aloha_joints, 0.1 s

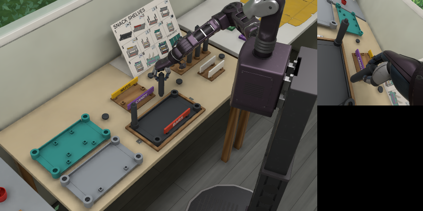R joints 69 61 -97 112 38 -43 53, 482 -188 163, 1 1 -100, 94 35 2, 21, tips 13 23 104, 20 57 105, 5 57 105, -9 36 47, -18 35 43. Torso joints 792. Base. Camera -23 1121 1405, 26 -65 -71, -93 -38 1
[1.197, 1.060, -1.692, 1.955, 0.671, -0.742, 0.930, 0.26, 0.013, 0.023, 0.104, 0.020, 0.057, 0.105, 0.005, 0.057, 0.105, -0.009, 0.036, 0.047, -0.018, 0.035, 0.043, 0.792, 0.000, 0.000, 0.000]

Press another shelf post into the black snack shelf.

[1.173, 0.956, -1.670, 2.033, 0.613, -0.843, 0.972, 0.08, 0.014, 0.037, 0.100, 0.019, 0.048, 0.103, 0.005, 0.049, 0.103, -0.009, 0.036, 0.047, -0.018, 0.035, 0.043, 0.792, 0.000, 0.000, 0.000]
